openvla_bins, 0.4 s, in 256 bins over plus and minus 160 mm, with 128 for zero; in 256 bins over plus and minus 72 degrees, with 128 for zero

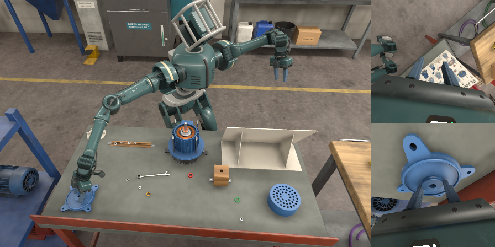R -516 349 1162, -35 84 42, 61 54 -57, 49. L 526 -249 1329, 22 82 53, 54 35 -76, 45. Base. Camera 1839, -1 -72 -69

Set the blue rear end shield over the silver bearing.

145 99 104 129 133 130 86 128 128 128 128 128 128 104 128 128 128
